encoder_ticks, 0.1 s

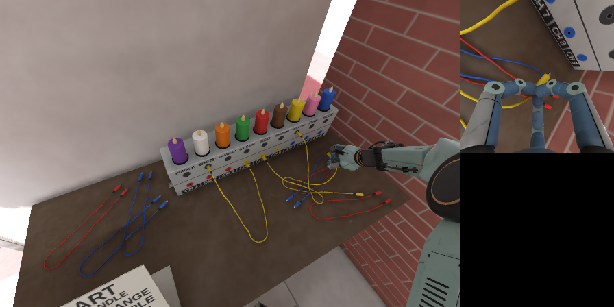R joints -1 48 80 -121 -28 148, 686 117 74, 45 41 -80, 88 -36 31, 0, tips 0 -10 133, 5 2 131, -8 6 134. Torso joints 270. Base. Head 30 51. Camera 39 249 714, 54 32 -78, 51 -86 0
2033,2591,2953,676,1734,3730,0,0,-10,133,5,2,131,-8,6,134,270,0,0,2048,2394,2628

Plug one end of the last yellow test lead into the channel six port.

2033,2524,3014,681,1721,3722,0,0,3,123,-9,-6,119,9,-5,118,270,0,0,2048,2394,2628
